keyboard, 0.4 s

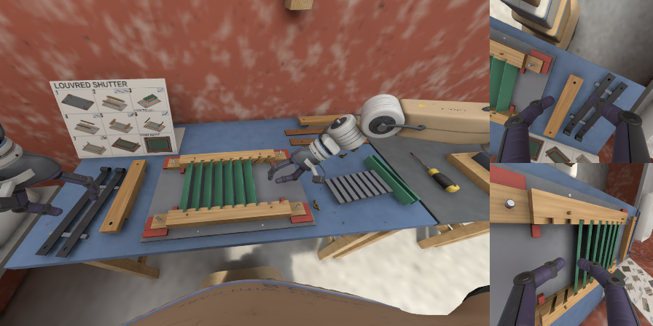R 100 438 306, -64 76 -5, -76 -65 -8, 18, tips 0 -18 146, 0 17 147. L -388 342 171, 0 100 0, -85 0 -52, 53, tips 0 35 146, 0 -35 146. Base. Camera 530, 0 76 65, 100 0 0

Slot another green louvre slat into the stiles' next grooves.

R> d109 f1 w4 i1 q2 l10 L> d1
